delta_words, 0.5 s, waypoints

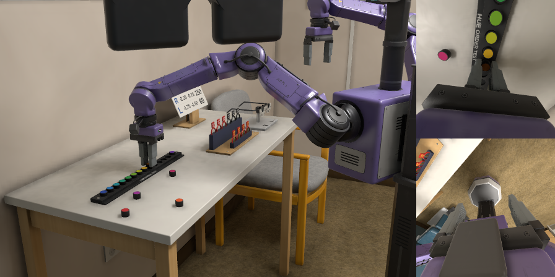R 404 215 1644, 0 100 0, 83 0 56, 94. L -197 476 1295, 0 100 0, -90 0 44, 20. Base. Camera 1309, -1 30 95, 100 2 0

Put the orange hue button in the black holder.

R right 0 L down 5 open 11 B500500500
